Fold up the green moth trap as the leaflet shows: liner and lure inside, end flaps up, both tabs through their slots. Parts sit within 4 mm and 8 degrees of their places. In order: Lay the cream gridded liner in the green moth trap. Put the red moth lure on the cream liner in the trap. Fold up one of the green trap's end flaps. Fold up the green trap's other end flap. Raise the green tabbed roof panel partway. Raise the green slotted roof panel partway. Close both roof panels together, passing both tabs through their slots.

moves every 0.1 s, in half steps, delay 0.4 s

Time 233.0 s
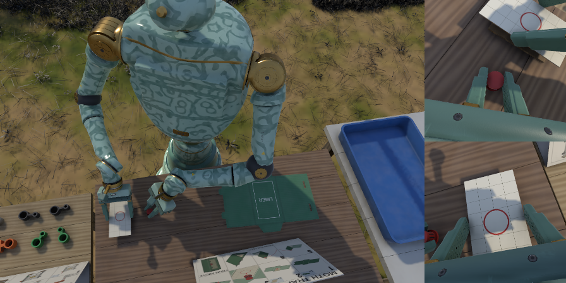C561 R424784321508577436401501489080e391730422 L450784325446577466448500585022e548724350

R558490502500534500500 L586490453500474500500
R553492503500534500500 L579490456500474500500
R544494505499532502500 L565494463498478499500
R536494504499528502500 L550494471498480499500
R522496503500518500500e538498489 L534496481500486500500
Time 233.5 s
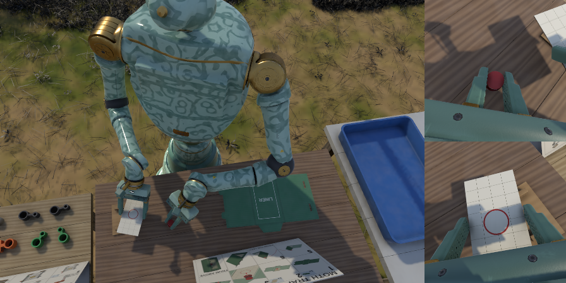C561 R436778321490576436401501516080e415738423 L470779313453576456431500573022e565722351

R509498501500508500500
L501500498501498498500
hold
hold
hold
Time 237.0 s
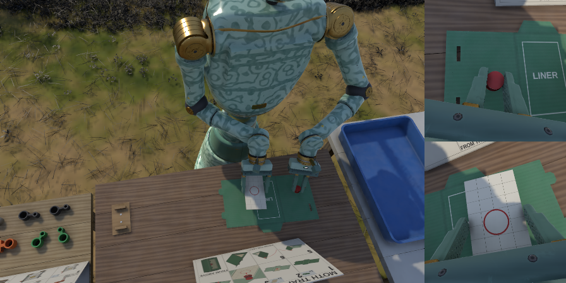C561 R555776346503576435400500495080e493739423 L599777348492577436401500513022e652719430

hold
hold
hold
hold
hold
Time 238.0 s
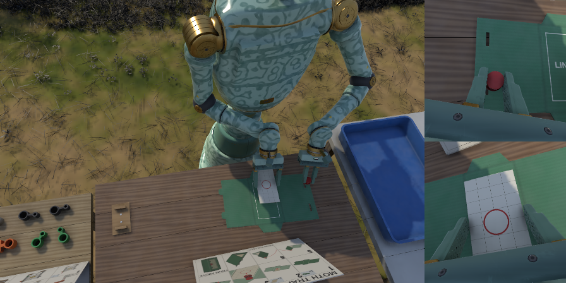C561 R566776352506576435400500490080e501739426 L609777356495577436400500507022e659719443

R507544459
R505544470
R503540481
R501530491
R501516498
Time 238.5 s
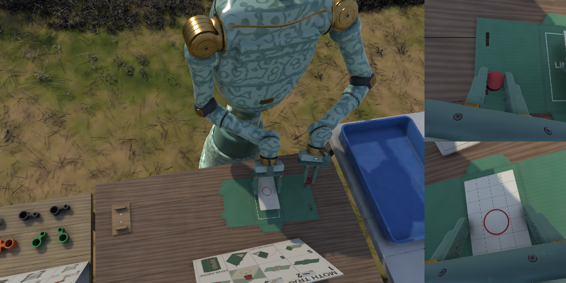C561 R567783345506576435400500490080e502738421 L609777356495577436400500507022e659719443

R502506501
hold
hold
R501500503
R499500504500500500512
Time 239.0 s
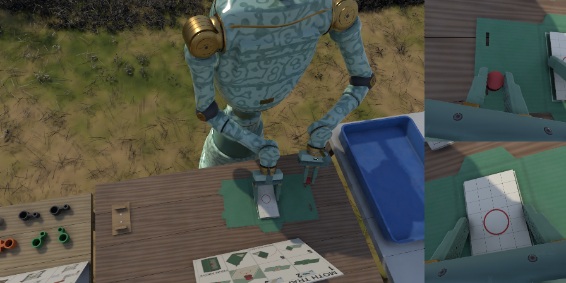C561 R567791341506576435400500490080e504737415 L609777356495577436400500507022e659719443

hold
R499500502
hold
R500498500
R500488500 L491498499
R498476503501500498500 L479498499
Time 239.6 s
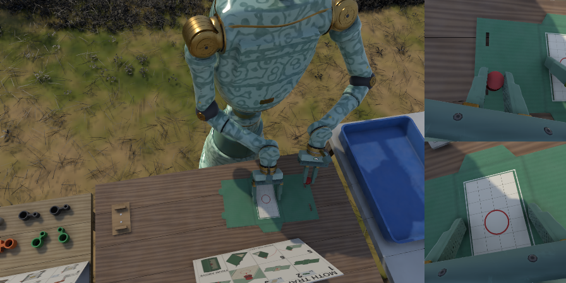C561 R568791342506576435400500490092e504737416 L609777356495577436400500507022e659719443

R487466516510496492500 L463500498500498500500
R475462527520492484486 L453500495
R466472538526492481500 L448498495
R463482543528492480476 L448500495
R461488546529490478500 L448500495
R458492546529490478481 L448498495500498500500
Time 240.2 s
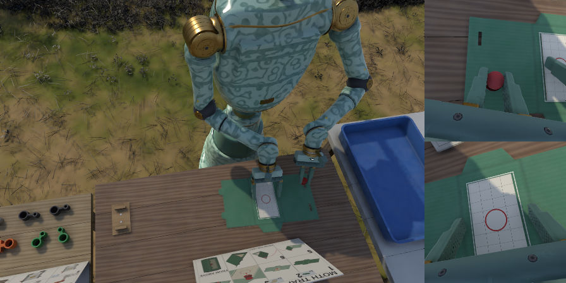C561 R566786344511579440401505488092e502738417 L603777355495577436400500507022e656721442

R458494546528490480500 L448498495
R457494548528490480482e435488515 L448498495
R458494549529490478500 L448500495
R458494549529490478485 L448498495500498500500
R457494548530490479500 L448498495
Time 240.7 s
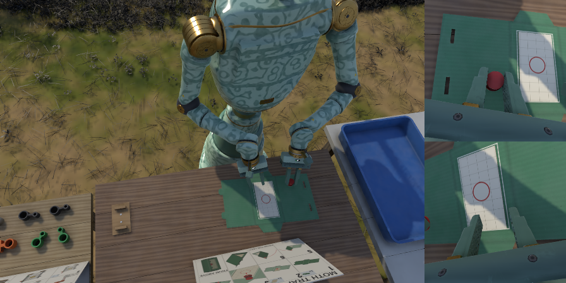C561 R556781356531587463405527484040e485738423 L589777354496577436400500506022e646726438

R457494548530490479495 L448500495
R461494546528490480500e442472505 L453500495
R465492542528492480500e452474504 L459498497
R472492532524494482500 L468498498500498500500
R479494525518494488500 L475500498
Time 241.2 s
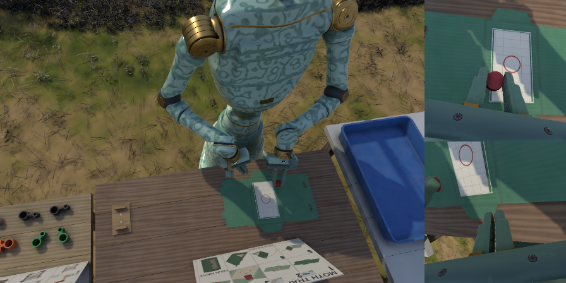C561 R544779369551586489414549486000e467733425 L576777352497577436400500504022e634729434

R488496514510496492500 L487500498
hold
R500500500
L500498500
R500500500 L499500497
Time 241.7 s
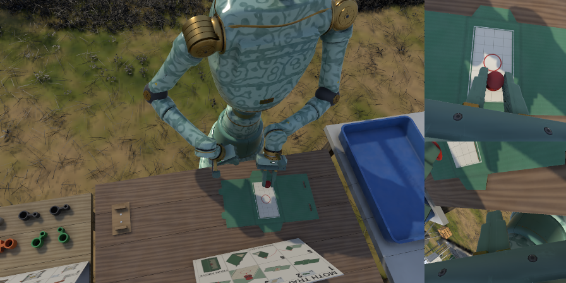C561 R537778378563577509423564492000e454726426 L566777351498577436400500504022e625730431

L501508484
L502516471
L505526460
L504530457
L503534466
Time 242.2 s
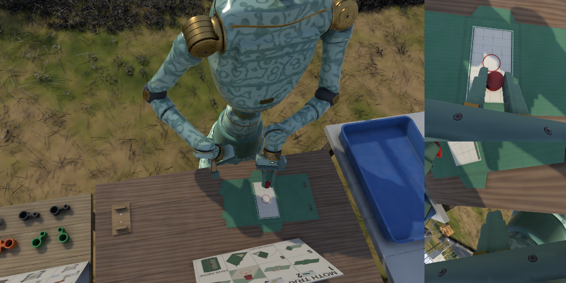C561 R537778378564576510424565492000e454726426 L566777351498577436400500504022e624730431

L503534478
L502526489
L499514497
L499506502
hold
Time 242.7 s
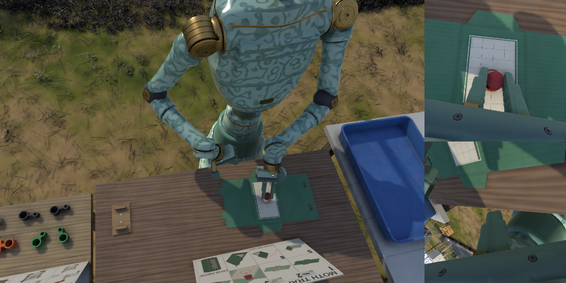C561 R537778378564576510424565492000e454726426 L567785341498577437400500504022e621727424

hold
hold
L502500501
L502502501500500500515
hold
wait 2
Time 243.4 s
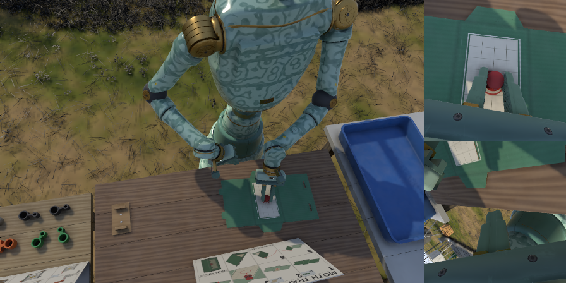C561 R537778378564576510424565492000e454726426 L567788340498577436400500504022e619726423

L499498502
L500490500
L500480500499500502500
L502470501505500510500
L505464503516502520497
L512466503520502528500
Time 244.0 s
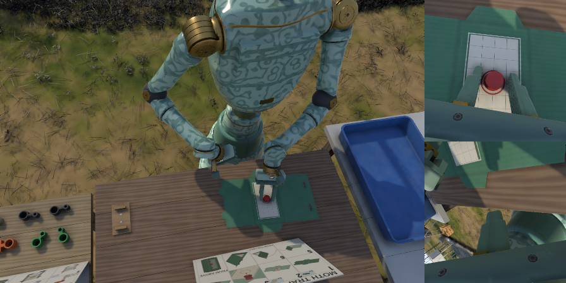C561 R537778378564576510424565492000e454726426 L567788340498577437400500504037e619726423

L522476503522502531491
L529490502522504531500
R503500502 L534502503522504531489
R519504503 L537508502522502531500
R542510506 L534514503524502530493
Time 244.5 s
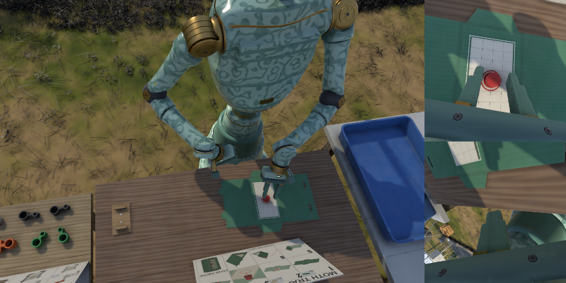C561 R537778378564576510424565492000e454726426 L569781341484582445401484504025e626725423

R566516509 L529522502522504531500
R583522511e569536500 L522526503522504531495e499498494
R591524511e580536502 L512528503522502531500
R588528512e578530501 L498528506521502530500
R571536508e567522500 L492522505515502521500
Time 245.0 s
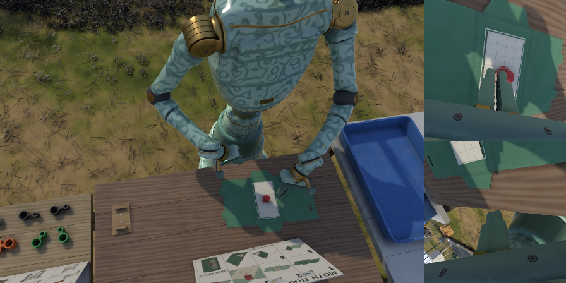C561 R543779379564576510424565492000e457728425 L577782341459584464410456500005e637720421

R550542504 L492518502510502511500
R526538500 L494516501
R508528498 L497516501500500500500
R500514500 L498514503
hold
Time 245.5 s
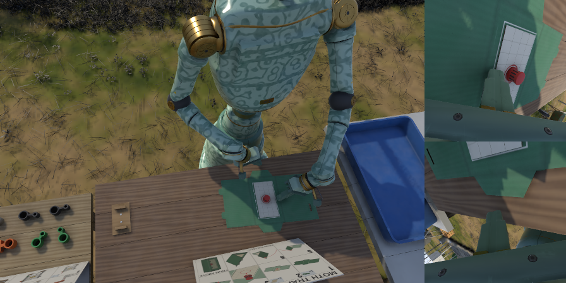C561 R565788381564576510424565492000e476736425 L579790342439576479423436492000e633720418

hold
R497504486 L499514502
R496502476
R498502470 L499516502
R502500475
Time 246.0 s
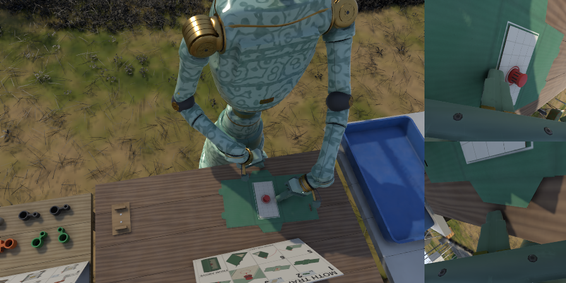C561 R567792381564576510424565492000e480737425 L579791342438576480424435492000e630720417

R501496484
R502492482
R502486482
R503482485
R504482483
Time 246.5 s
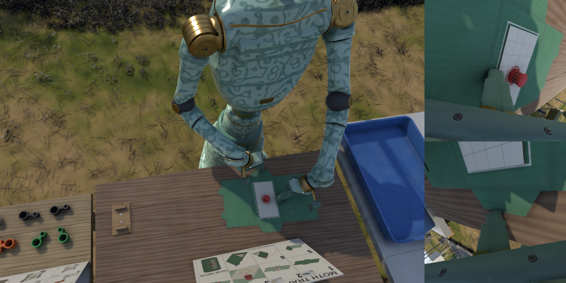C561 R566792378564576511424565492000e481737421 L579791342437575480424435492000e629720417

R504480483
R504478479e504500493
R505480474e507500490
R505484470e508498484
R505490467e509498479
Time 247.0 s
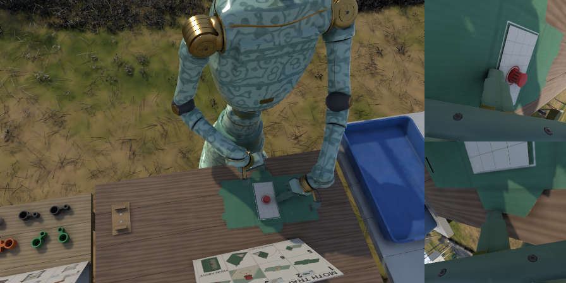C561 R567789377563577511424564492000e480737420 L579791341438575479424435492000e629720416

R506498466e511498479
R505506467e513500480
R504512472e514500483
R502518475e514500485
R502524482e514500493
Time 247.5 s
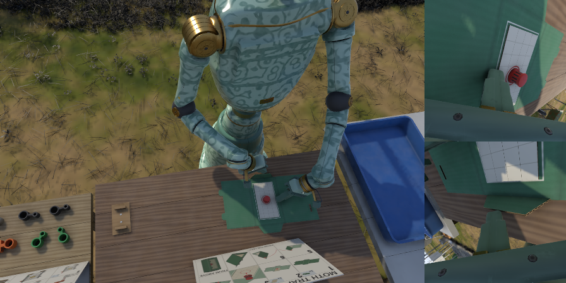C561 R567785371564576510424564492000e481736416 L579791341437575479424435492000e629719416

R499522487
R499516494
R498506499
R498490506
R497476515
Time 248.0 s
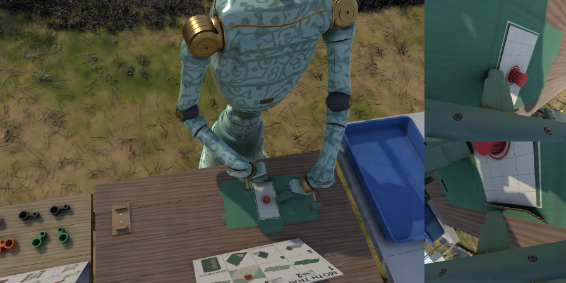C561 R568788365564576510424565492000e485736412 L579791341437575479424435492000e629719416

R496470521
R495470518
R502470487497502501500
R507470445493506500500
R509476417490508501500e525494461
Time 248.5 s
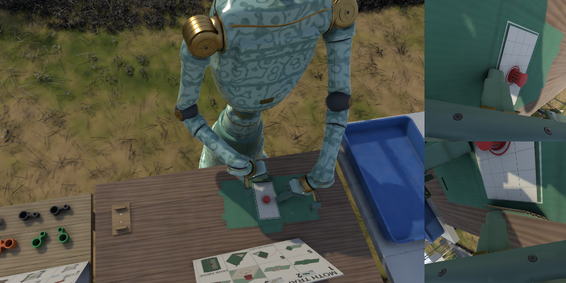C561 R568786367564576510424565492000e484736413 L579791341437575479424435492000e629719416

R510484404488508500500e533492457
R511492399488510500500e536488452
R511498399488510500500e536486449
R511500399488510500500e538482449
R509502398490508501500e541478448
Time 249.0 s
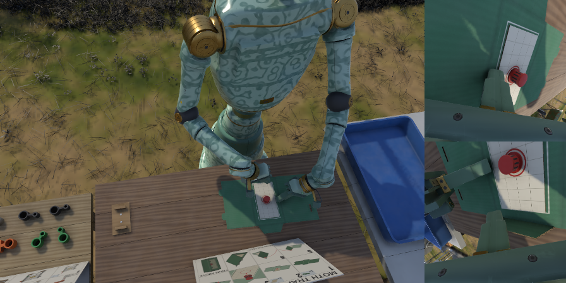C561 R569779356564577502423564491000e484735409 L579791341437575479424435492000e629719416

R511502399488508500500
R511504399487510501500
R510514401487510501500
R508528407488510500500
R506546432490510501500
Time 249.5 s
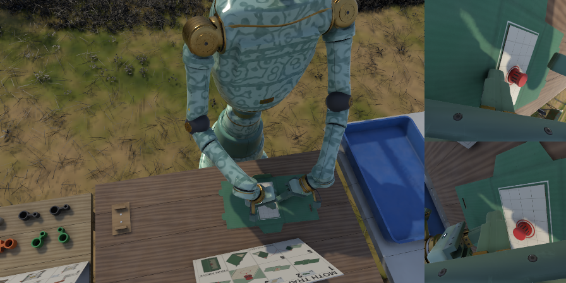C561 R572779329564577490423563491000e495730395 L579791341437575479424435492000e629719416

R505556460490508501500
R501548484
R498532496
R498518499499502502500
hold
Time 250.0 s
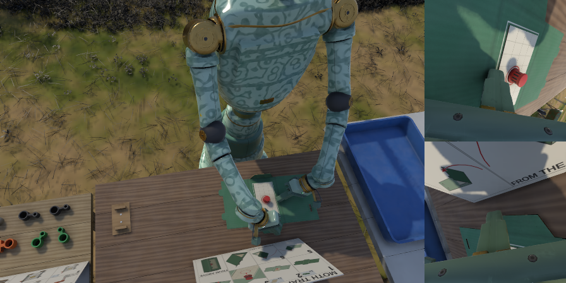C561 R574786307562575478422562492000e508720380 L579791341437575479424435492000e629720416

hold
hold
hold
hold
R498502499
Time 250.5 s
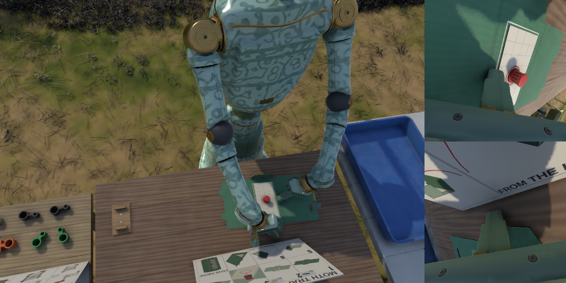C561 R574792306562575475422562491000e515715376 L579791341437575479424435492000e629719416

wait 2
R496502507
R493502514
R495502518
R498500518
R499498516
R499494516
R500492514
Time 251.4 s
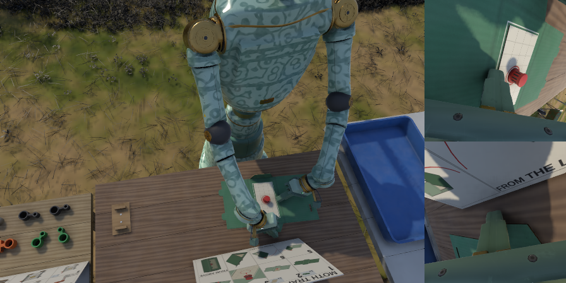C561 R573792307562575475422562491000e512718379 L579791341437575479425435492000e629720416

R502492516
R502490516
R500488519
R500488522
R501490524
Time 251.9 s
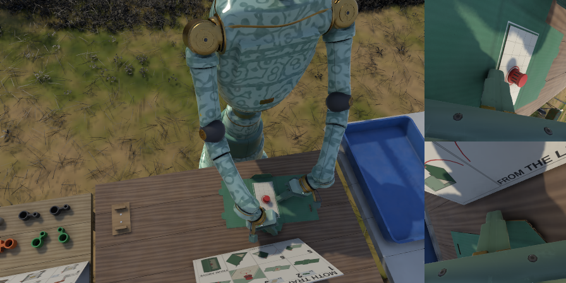C561 R573790309561574474422561491000e508722382 L579791342437575480424435492000e629720416

R499492528
R499496531
R498502532
R498510532
R498518529
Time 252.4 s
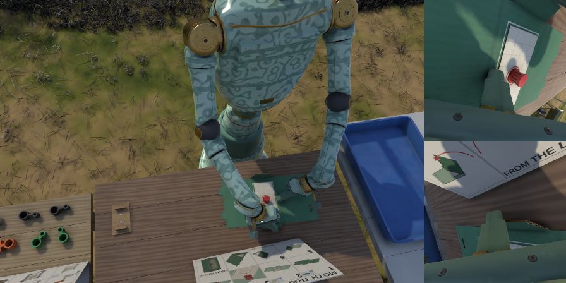C561 R572786312561575474422561491000e504725386 L579791342437575480424435492000e629719416

R499520523
R500524519
R500524512
R501518506
R500508500
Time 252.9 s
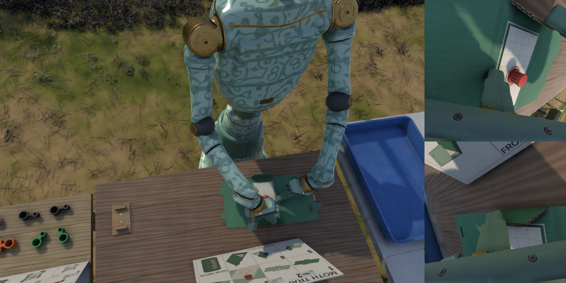C561 R572785319562575475422562491000e499729392 L579791342437575479424435492000e629720416

R501490491
R503474485
R504470476
R499472476499500502500 L498514506
R472472489493502510500e481504507 L498502506
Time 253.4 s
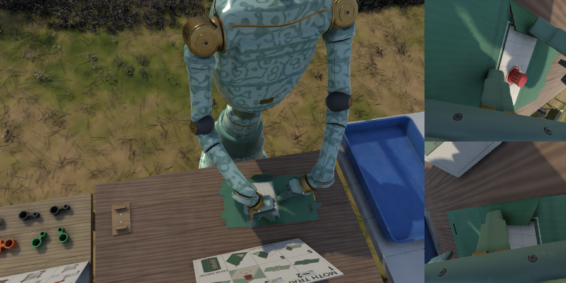C561 R572789322562575475422562491000e499730393 L579791342437575479424435492000e629720416

R442472508485504519500e456516531 L497488508499498494500
R423484533483504522500e437524552 L492476516495496492500
R419498555482504524500e433524566 L486470525493494493500
R416510562482506524500e435522574 L483480534493494493500
R419512562482506524500e440516578 L479490536493494493500
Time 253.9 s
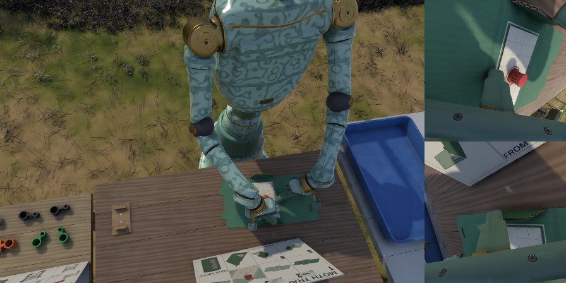C561 R570782317559576474420559491000e498729391 L579791342438575480424435492000e630720417

R420514565484506525500e443510580 L477496540493494493500
R420512565484506525500e448502580 L477498540491494492500
R417512565482504524500e448496583 L477500540491494492500
R418512563482504524500e453492584 L477500540492494495500
R418514563484506525500e455488583 L480508535493494493500
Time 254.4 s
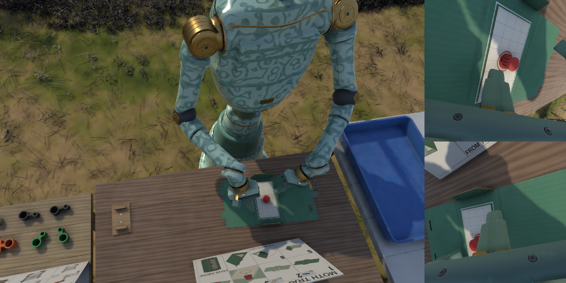C561 R548781330540582458408538487000e481734409 L575786348444578472420440492000e639722425

R422516564484506525500e461484582 L484516528493494493500
R436528554483504522500e476486570 L489522517493496496500
R455538540486504517500e494490553 L496526509497496498500
R479538522492504512500 L499526504
R495530508 L500520500
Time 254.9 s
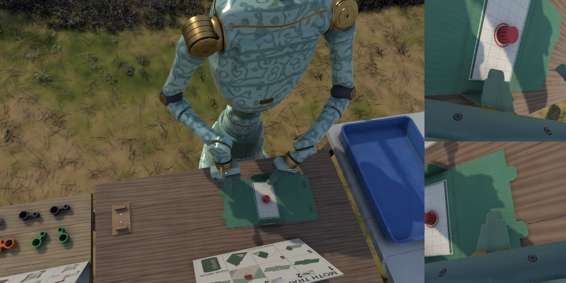C561 R527784347519580444402515487000e467733431 L570786359452579463417445491000e640727435

L502518501
R501506498
hold
hold
R511504502
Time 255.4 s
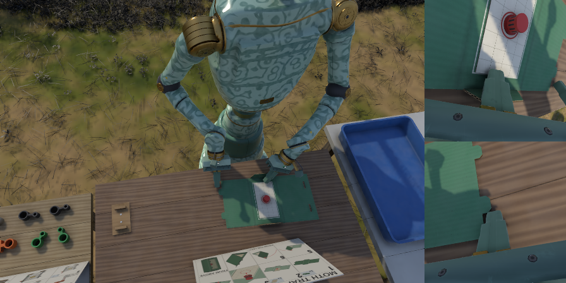C561 R517792357507576436401500489000e465731442 L568790361454579459416446491000e637730438

R520502506
R524502506
R521500504 L500516500
R513494502
R513486502
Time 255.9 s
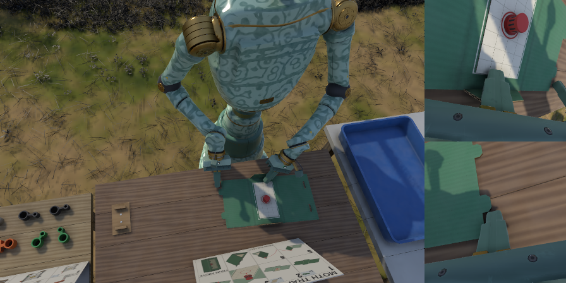C561 R517792357506576435401499490000e466731443 L568791361454578458416446491000e638730438

R513476502
R516470501
R518464502 L500516500
R522458503
R525456502
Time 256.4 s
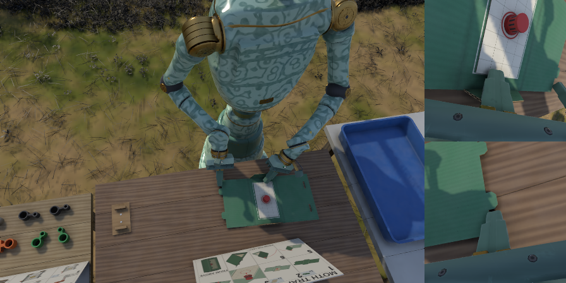C561 R519790358505576435401498490000e468732444 L568791361454579459416446491000e638730438

R529456502
R537456502e528510509
R541458503502498494500
R546466503506494483500
R548476503510488471500
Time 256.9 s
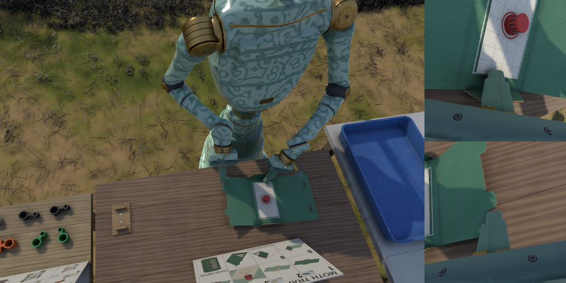C561 R522780358505576436400498490000e469732444 L568791361454579458416446491000e638730438

R557480504511484464500
R565480507514484464500
R566482505514486464500
R562486504513486465500e490498475
R559494505513486465500e490498475
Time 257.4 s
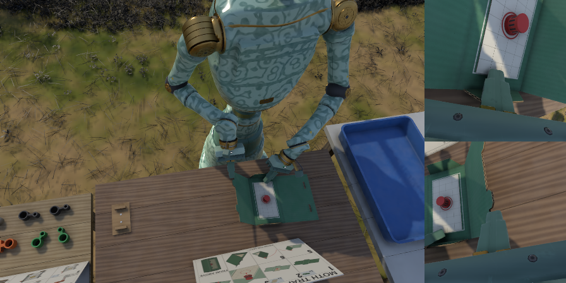C561 R531770359518577439402512486000e473734444 L568791361454579458416446491000e638730438

R557500504511486469500e493500474
R557504504506490480500e512508482
R547506505504496491500e526510493
R496502499e491496499
R439498494e441478499
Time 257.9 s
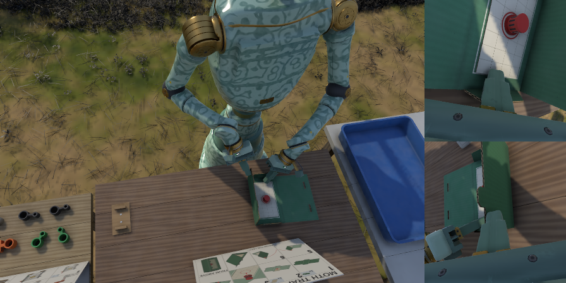C561 R548767361549573453413544478000e470734438 L568791361454579459416446491000e638729438

R411510490e417466499
R411526487e417460499
R418546487e430460497
R426548490499500502500e444464497 L502514501501500496500
R444504490501502510500e468478498 L509498501497500486500
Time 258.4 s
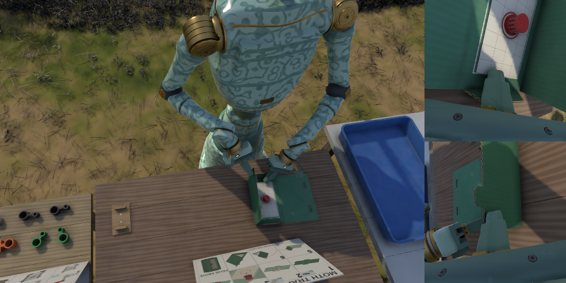C561 R547767361555571456417550476000e467733435 L568791361454578458416446491000e637730438

R474452492501504520500 L523478501494498477500
R517434489502506525500 L558462502490496475500
R553444489502508525500 L589458506489496473500
R580476495502508525500e612560471 L605472507489496473500
R590510504502506525500e630556484 L611484506489496473500
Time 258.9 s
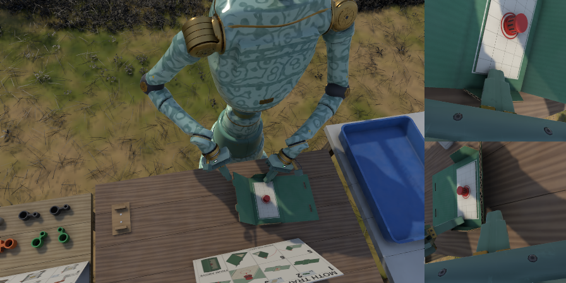C561 R528773358552573456414547477000e451724435 L569790361459581457413452492000e637730439

R592534512501506524500e626542494 L612492508489496473500
R586546515501506524500e612526497 L610494510489496473500
R568556516502506523500 L604500508489498473500
R548564515502506523500 L594504506489498473500
R531562511504506524500 L571514505489496473500
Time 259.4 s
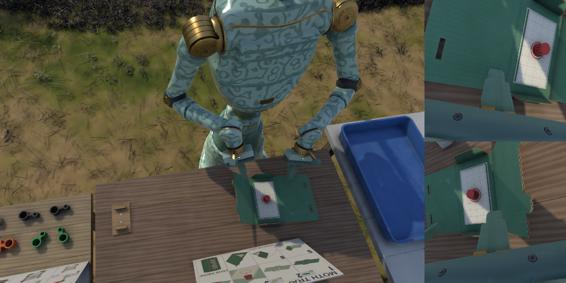C561 R545767357531584455405526483000e472735429 L594782362481583447404473492000e649727446

R521550509502506523500 L548520503489496476500
R508528505501504513500 L525516502493498486500
hold
R497500501500500500500
R499500502
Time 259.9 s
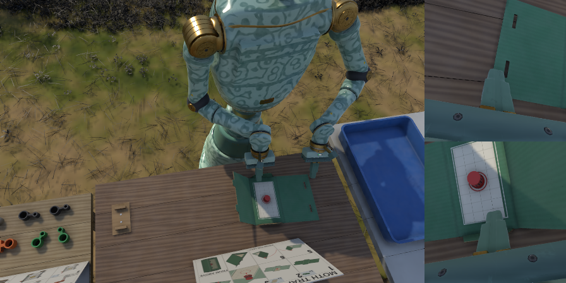C561 R560782360508589456401504489000e495739427 L618784364503578438401496491000e659722454

hold
hold
hold
hold
R499498502
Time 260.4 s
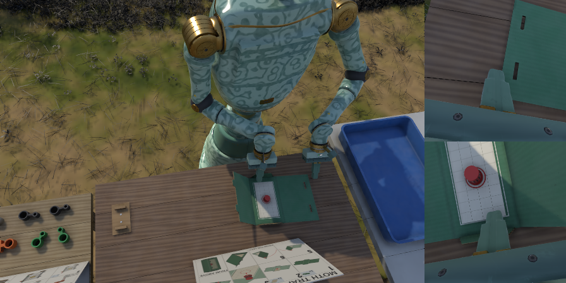C561 R560784361504590456400500490000e499739427 L620785364506577436400500490000e659723455

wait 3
R503518499 L505514496
R506534502500502500500 L507528493500502500500
R504536501 L503530495
R502530501500502500500 L500522500
R500524500 L499514502
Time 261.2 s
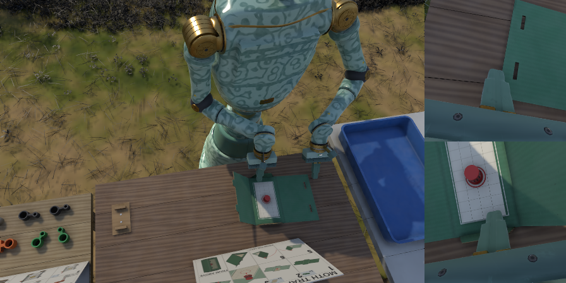C561 R560784361505590456400500490000e499739427 L620785364506577436400500490000e659723455

R500518500 L499508502
R500516500 L491504499
L482504498
L478504497
L478502497
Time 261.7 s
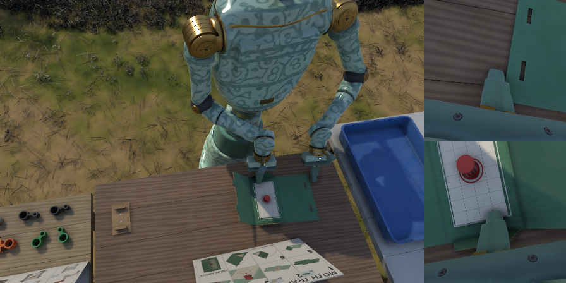C561 R561792361504590456400500492000e499739425 L621791363505577436400500491000e657724454

L483494496
L485484497
L483472496501502503500
L481462497
L478454497
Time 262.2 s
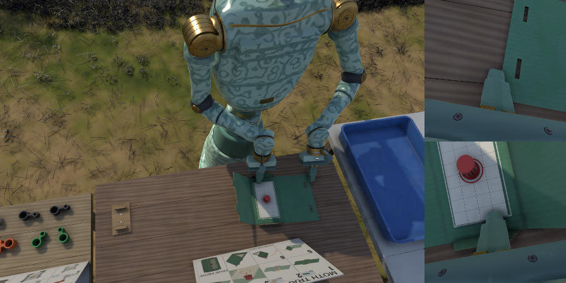C561 R561792361504589455400500492000e499739425 L619791363507577436400501491000e655725454

L473448497
L467446495e497502498
L461444494e489506495
L454444494
L449448493500502507500
